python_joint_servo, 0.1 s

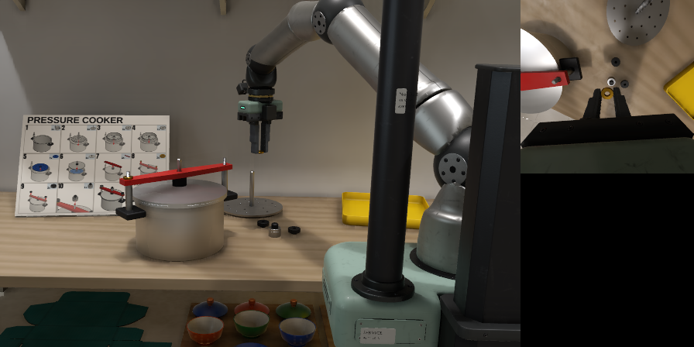R joints -40 49 -17 63 14 70 -17, 602 337 223, 0 0 -100, 64 -77 -1, 20. Torso joints 581. Base. Camera -830 323 498, 97 1 -23, 1 -100 2
arm.servo_j([-0.690, 0.847, -0.293, 1.108, 0.239, 1.219, -0.288])
arm.gripper.move(0.020)
torso.move(0.581)
base.move(0.000, 0.000, 0.000)

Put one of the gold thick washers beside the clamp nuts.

arm.servo_j([-0.633, 0.870, -0.284, 1.162, 0.240, 1.141, -0.352])
arm.gripper.move(0.013)
